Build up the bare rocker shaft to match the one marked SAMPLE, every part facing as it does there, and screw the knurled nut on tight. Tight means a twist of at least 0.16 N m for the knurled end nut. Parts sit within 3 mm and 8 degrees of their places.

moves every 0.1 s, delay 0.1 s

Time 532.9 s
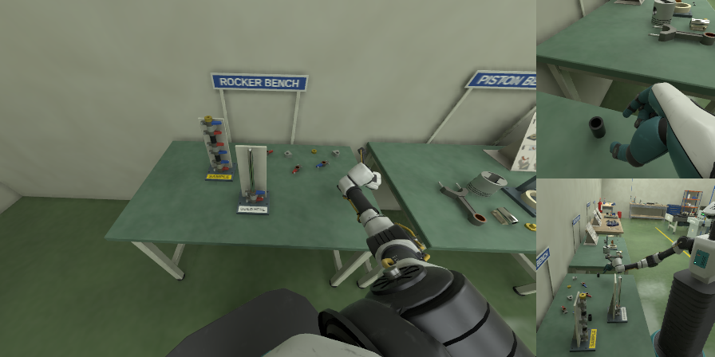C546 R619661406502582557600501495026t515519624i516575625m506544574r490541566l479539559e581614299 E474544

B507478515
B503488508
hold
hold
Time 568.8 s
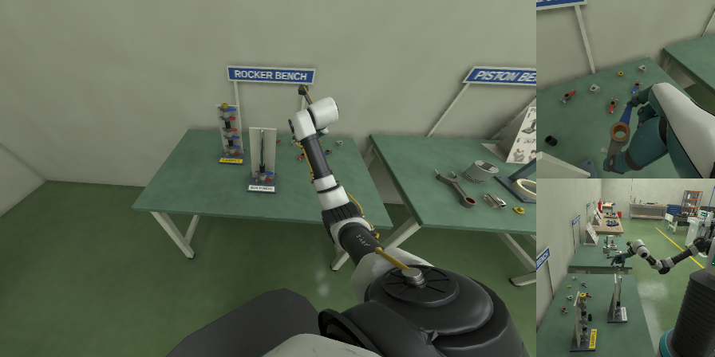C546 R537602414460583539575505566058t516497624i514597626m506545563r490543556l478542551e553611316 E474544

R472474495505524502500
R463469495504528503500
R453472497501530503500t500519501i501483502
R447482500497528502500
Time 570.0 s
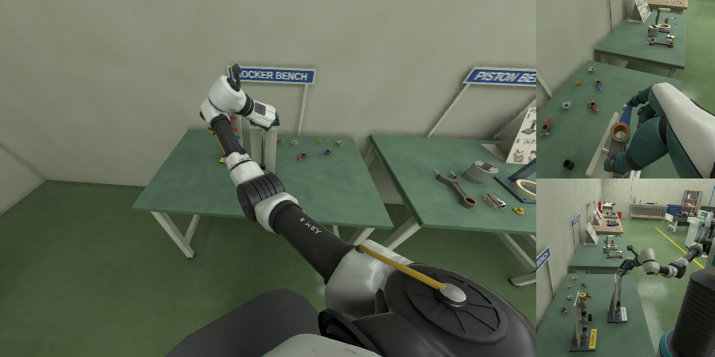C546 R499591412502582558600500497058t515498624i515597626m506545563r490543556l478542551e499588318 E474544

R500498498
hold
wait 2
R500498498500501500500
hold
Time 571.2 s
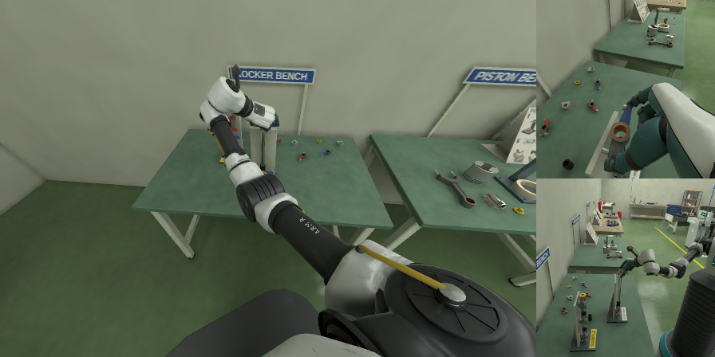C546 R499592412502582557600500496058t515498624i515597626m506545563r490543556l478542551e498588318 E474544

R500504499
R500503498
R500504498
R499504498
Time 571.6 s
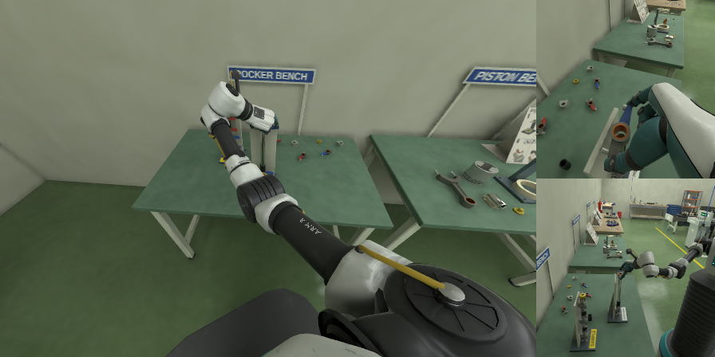C546 R499595412503583556600499496058t515498624i515597626m506545563r490543556l478542551e499589318 E474544

R499503498
hold
hold
hold
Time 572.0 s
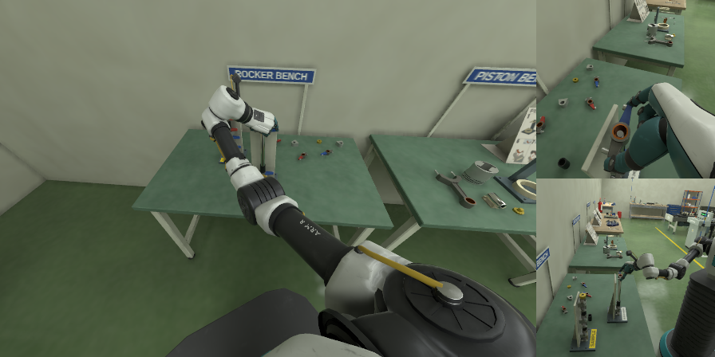C546 R499597412503583556600499496058t515497624i515597626m506545563r490543556l478542551e499590318 E474544

hold
R500506498
R500516498
R500529498
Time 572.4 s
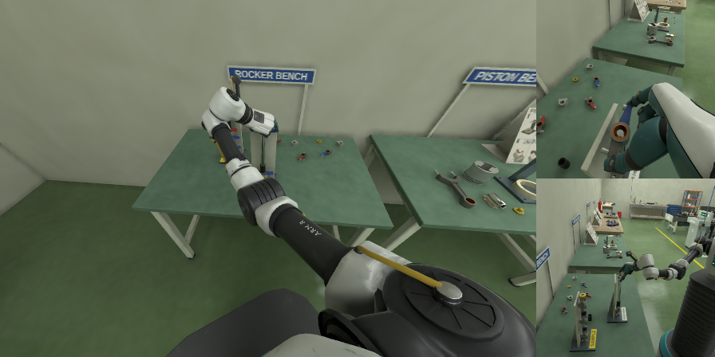C546 R499599412503583556600499496058t515497624i515597626m506545563r490543556l478542551e499591318 E474544

R500539499
R500549499
R500553498
R500554498
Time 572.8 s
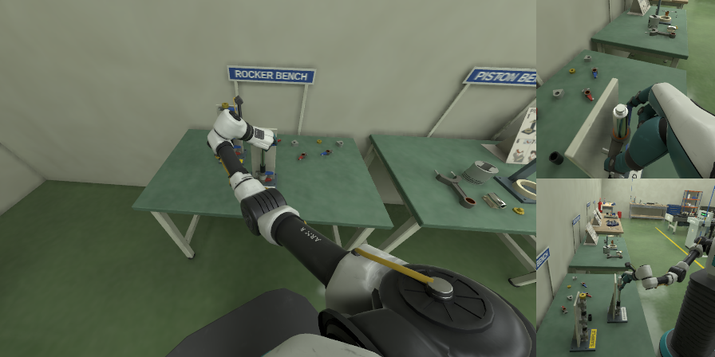C546 R499621412503583556600499496058t515498624i514596626m506545563r490543556l478542551e501599314 E474544

R500548498
R500539498
R500528498
R500517498
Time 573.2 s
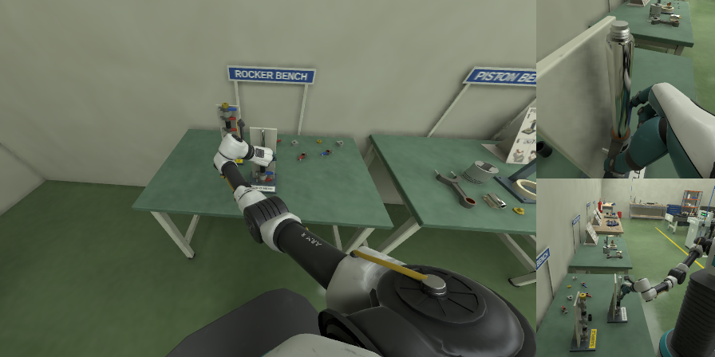C546 R499638412503583556600499496058t515497624i515596626m506545563r490543556l478542551e503602312 E474544

R500509498
R500503498
hold
hold
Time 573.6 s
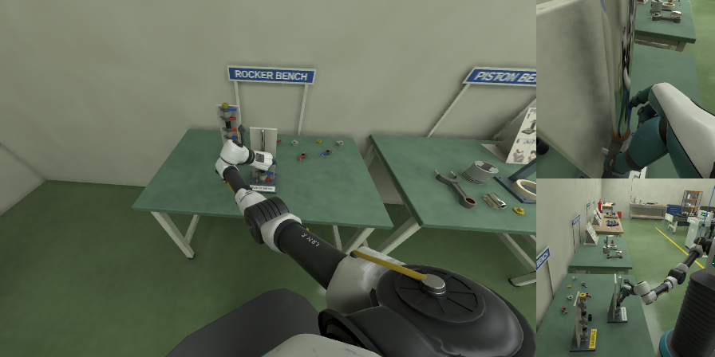C546 R499641412503583556600499496058t515497624i515596626m506545563r490543556l478542551e503602312 E474544

Rt500509501i500491501
Rt499500500i499500500
Rt499498500i500502500
Rt499496500i500504499
Rt500492499i501506499m500499503r500499502l500499501
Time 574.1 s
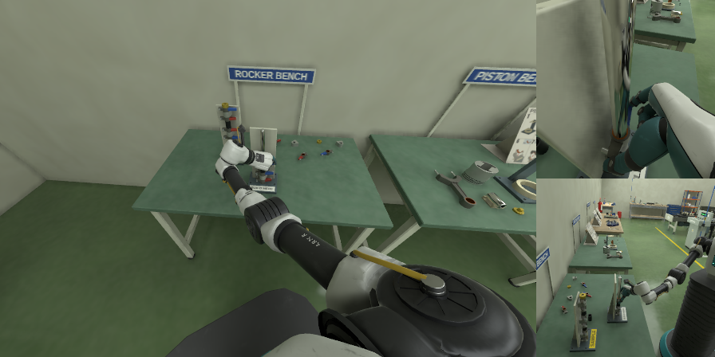C546 R499641412503583556600499496062t515495624i514599626m506545563r490543556l478542551e503603312 E474544

Ri501506498m500500506r500500504l501498505
Rt500496499i501507498m500500506r500499504l500499503
Ri500503499m500500506r500498506l501499505
Rm500500505r500498505l501499504
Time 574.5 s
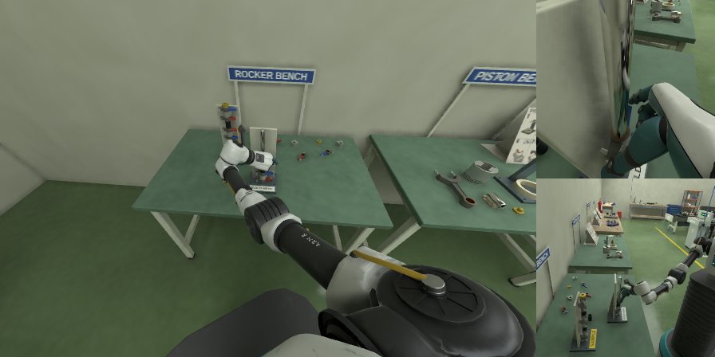C546 R499641412503583556600499496072t515488623i515606624m506544569r490542560l478540555e503603312 E474544

Rt500501500m500499504r500499504
R499495495m500500503r500500502l500500502
R499491489r500500502l500500501
R501486480
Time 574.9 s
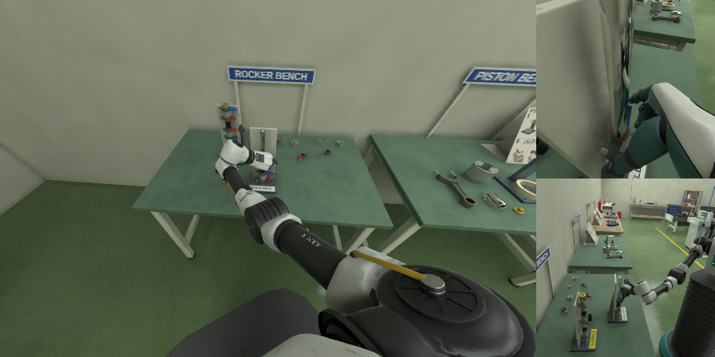C546 R499641412503583556600499496071t515488623i515606624m506543573r490540565l479539559e503603312 E474544

R504481472
R518486471499502500500t500517502i500483502
R540498476498504499500
R557509484497505498500t500515501i500486501
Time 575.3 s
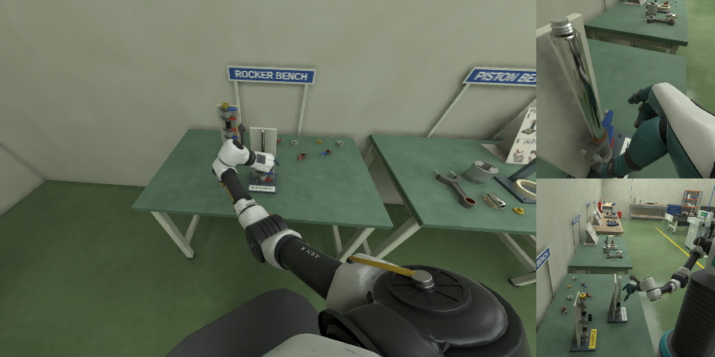C546 R504635401504583555600499495058t515497624i515596626m506544574r490540566l479539559e507616303 E474544

R564514489498504499500t500510500i500490500
R564514493499503499500i500495500
R564515496499502498500t500505500i500495500m500500499r500500499
R563515500500500497500t500503500i500497500m500499500r501500500
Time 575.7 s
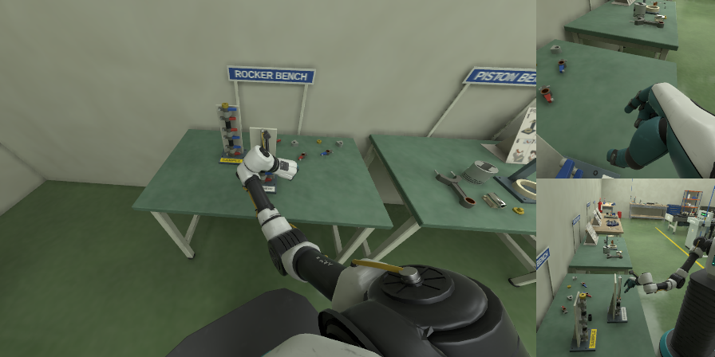C546 R530642397508584553599497490039t515510625i515584626m506544574r490540566l479539559e525625300 E474544

R563516505500499497500t500503500i500496500r501500500
R563517509501498498500m500500501r500500501
R562516512501498499500i500497500r499500500
R563517512501498500500t501509499i501489499m500500498r499500498l500500499
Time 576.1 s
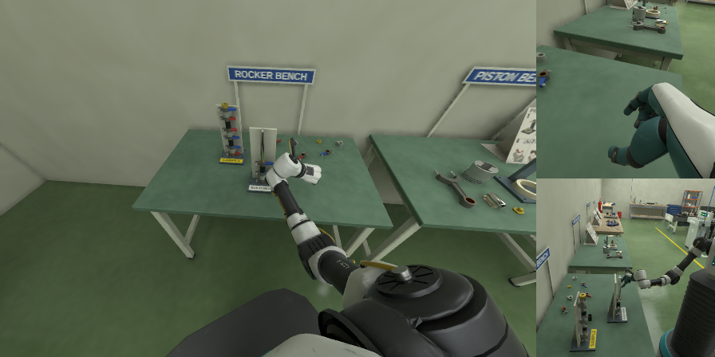C546 R556649401509584554600494492033t515513625i515580626m506543574r491540566l479539559e545627300 E474544

R562516513502498500500t500503499i500496499m500500499r500500499l500500501
R562516511502499501500t500499500i500503500r500500501l500500501
R564515509502500502500m500500501r500500501
R564514506502500503500
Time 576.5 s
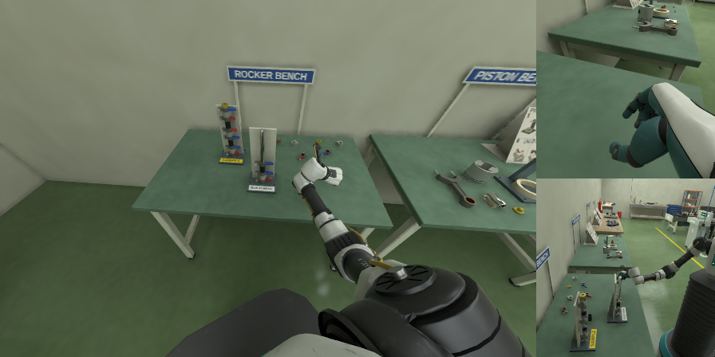C546 R582657407507583555600495494029t515516624i515577625m506543573r490540566l478539560e562622301 E474544

R564512503503500503500
R560510499502500502500
R551507496501500502500
R538504495
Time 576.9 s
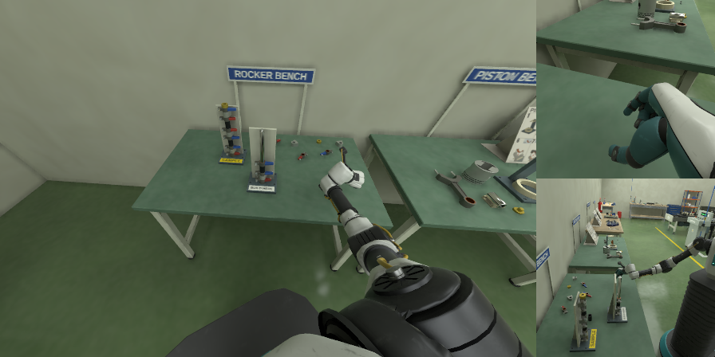C546 R607663409504582557600500494032t515514625i515579626m506543574r490540566l478539560e574617302 E474544

R526502495500499500500
R514500496
hold
hold
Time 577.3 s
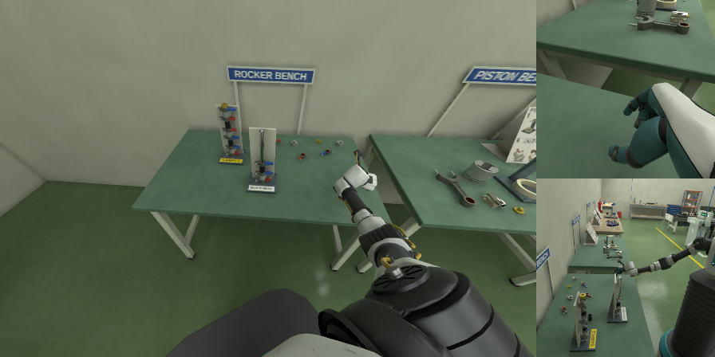C546 R617664408503582558600500495032t515514625i515579626m506543574r490540566l478539560e578615301 E474544

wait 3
R499498499
hold
hold
B501498501
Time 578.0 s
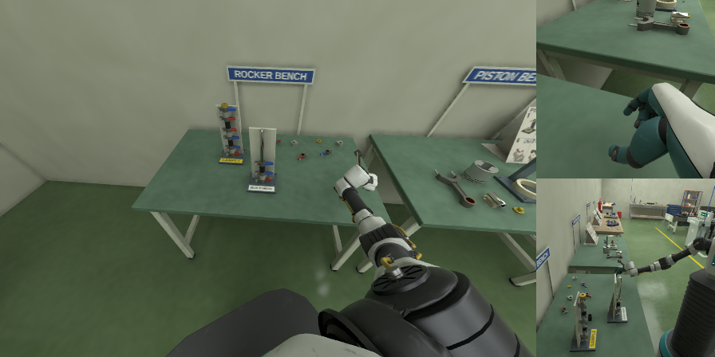C546 R617664408503582557600500495032t515514625i515579626m506543574r490540566l478539560e578615301 E474544

B502492504
B505483508
B508474511
B512465515
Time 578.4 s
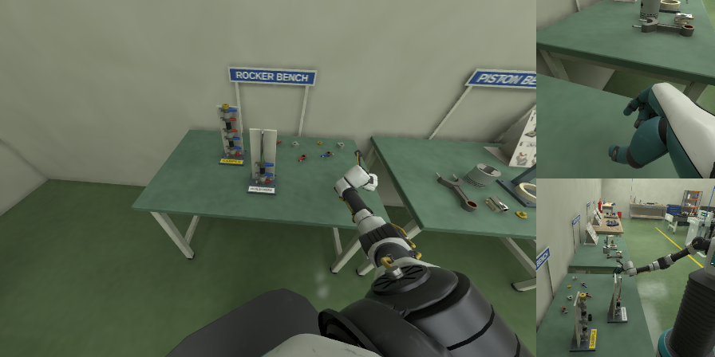C546 R618664408503582558600500495032t515514625i515579626m506543574r490540566l478539560e579615303 E474544

B514458519
B516452522
B517447524
B519443526
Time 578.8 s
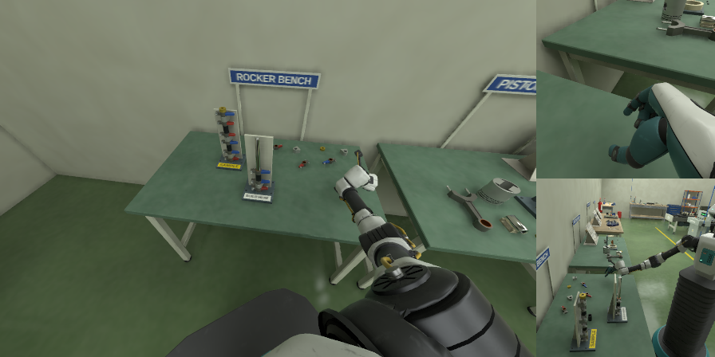C546 R618664408503582558600500495032t515514625i515579626m506543574r490540566l478539560e578615302 E474544

B520441527
R499498500 B521440527
B520440527
B520441527
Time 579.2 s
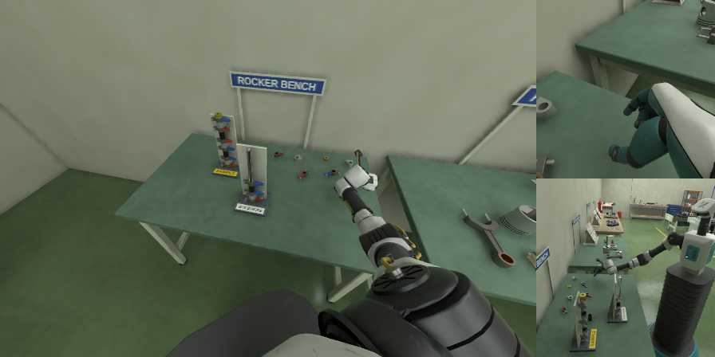C546 R617664408503582557600500495032t515514625i515579626m506543574r490540566l478539560e577615302 E474544

B519445525
B517449523
B514455520
B512462517
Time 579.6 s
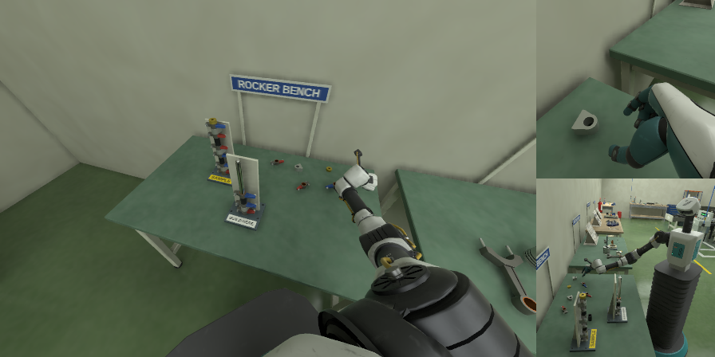C547 R617665407503582557600500495032t515514625i515579626m506543574r490540566l478539560e577615300 E474544

B510470514
B507478510
B504488506
hold
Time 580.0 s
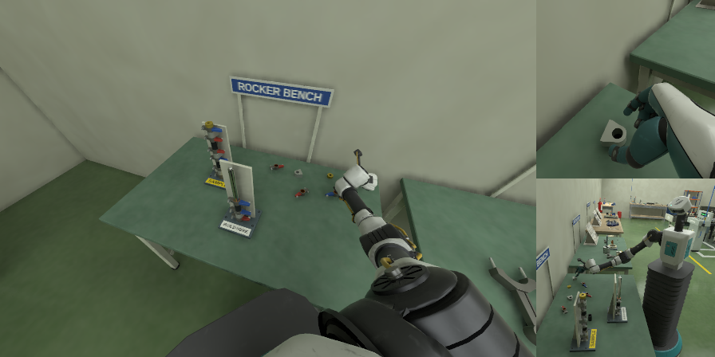C547 R617665407503582557600500495032t515514625i515579626m506543574r490540566l478539560e576615300 E474544

hold
hold
hold
hold
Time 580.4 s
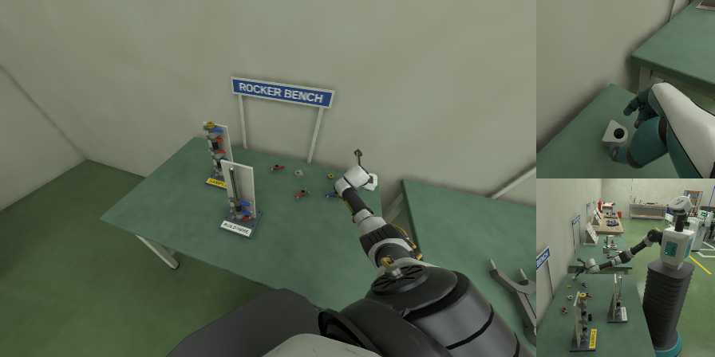C546 R617664408503582558600500495032t515514625i515579626m506543574r490540566l478539560e578615302 E474544

hold
hold
hold
hold
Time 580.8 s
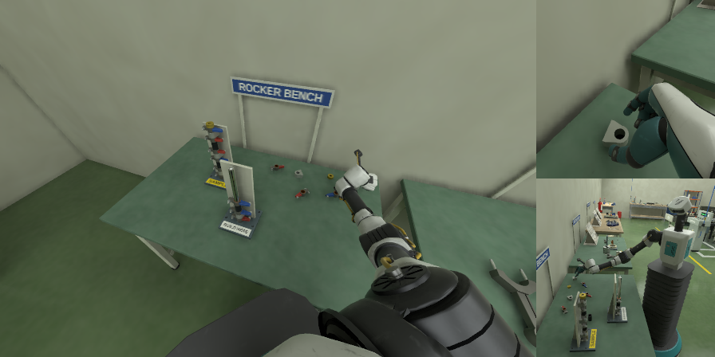C546 R617664408503582557600500495032t515514625i515579626m506543574r490540566l478539560e577615301 E474544

hold
R500505499
R502512499t500503500i500499500
R502518500500501500500t500508499i500494499m500500499r500500499l501500499
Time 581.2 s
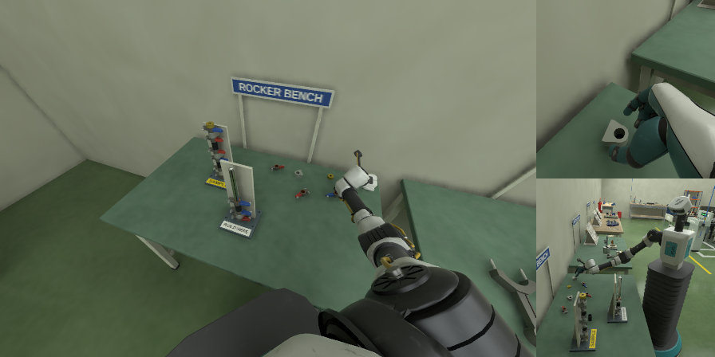C546 R618667408503582557600500495032t515514625i515579626m506543574r490540566l478539560e576615303 E474544

R502519501t500502500i500499500m500501500r500500499
R500516502t500508499i500492499m500500499
R500511501t500498500i500501500m500500501r500500501
R499505500r500500501l500500501
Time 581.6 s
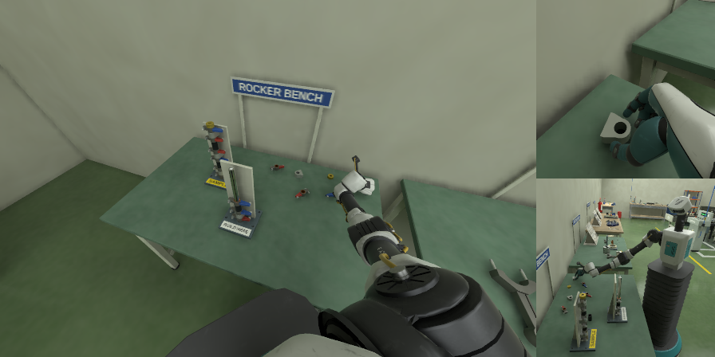C546 R619675409503582557600500494022t515521624i515573625m506544574r490540565l479539559e569614308 E474544

hold
hold
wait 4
R500496497
hold
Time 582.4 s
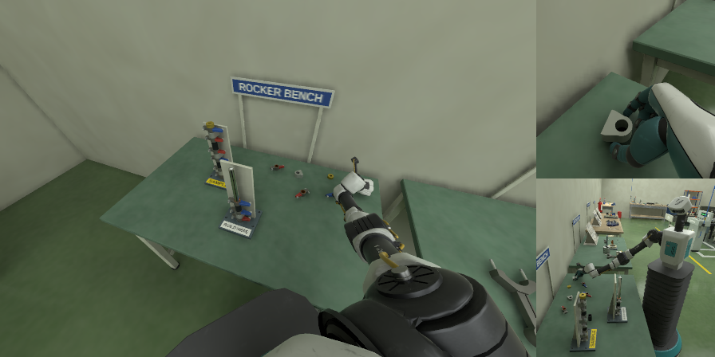C546 R618675409503582557600500494027t515517624i515577625m506543574r490540566l479539560e569614309 E474544

hold
hold
Rt500505500i500496500
hold
Ri500496500
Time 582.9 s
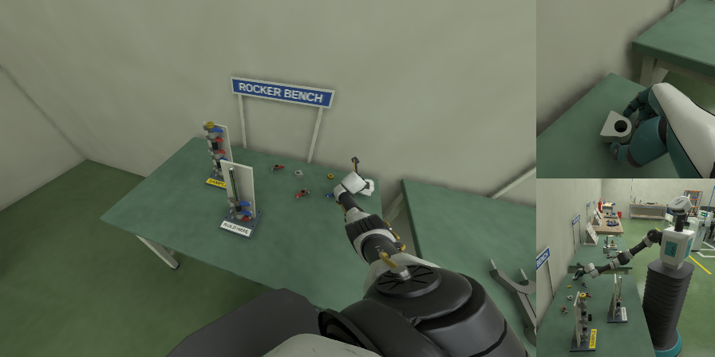C546 R619675409503582557600500494026t515518624i515576625m506543574r490540566l479539560e569614308 E474544

Rt500504500i500496500
Ri500496500
Rt500503500i500496500
Rt500504500i500496500
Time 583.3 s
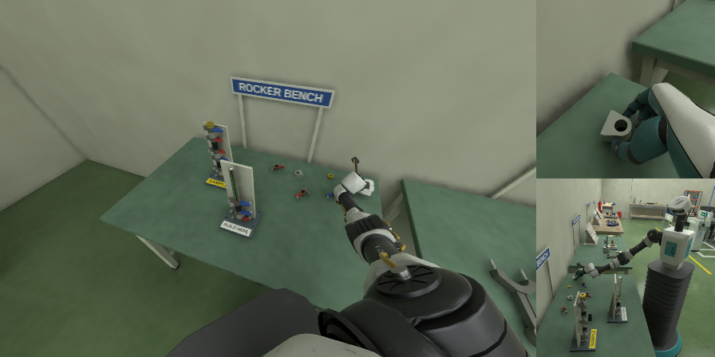C546 R619675409503582557600500494018t515524624i515570625m506543574r490540566l479539560e569614308 E474544

Rt500499500i500499500
Rt500506499i500494499m500500499r500500499l500500499
Rt501515496i502486496m500500497r500500497l500500497
Rt502521494i503480494l501500497
Rm500500497r500500497
Rt502520494i502480494m500500497r500500497l501501497
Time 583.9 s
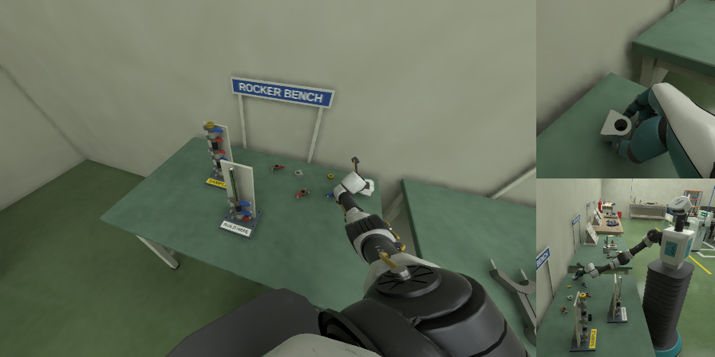C546 R619675409503582557600500494014t515526624i516568625m506544572r490540564l479539557e569614308 E474544

Rm500500497
Rm500500497r500500497l500500498
R499496498m500500497r500500497l500500498
R499490498
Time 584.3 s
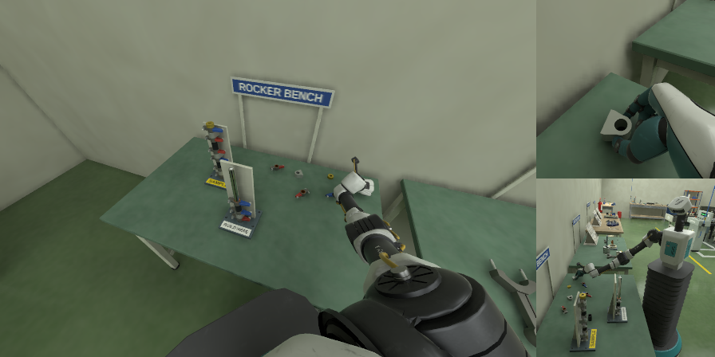C546 R619675409503582557600500494014t515526624i515568625m506544568r490540561l479540555e569614308 E474544

R498481499m500500497r500501497l500501498
R491472503500499499500
R481467507
R468463512502498498500m500501498r500501499l500501499
